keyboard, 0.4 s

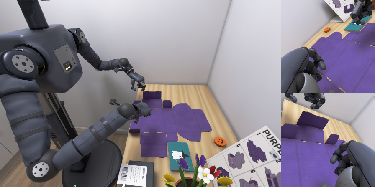R -20 531 538, 3 97 24, 58 -21 78, 28, tips 16 17 109, 16 76 108, 6 43 74, -10 40 65, -21 39 59. L -35 511 758, 10 97 -24, -82 22 52, 28, tips 16 -17 107, 16 -76 107, 6 -44 75, -10 -40 66, -21 -39 60. Base. Camera 660, -2 57 82, 100 4 0

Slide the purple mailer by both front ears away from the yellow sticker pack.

R> a26 r8 s19 k4 q13 l9 x1 thumb 0 -1 -2 index 0 0 -1 ring 0 0 1 L> d1 r2 s5 e2 l1 x1
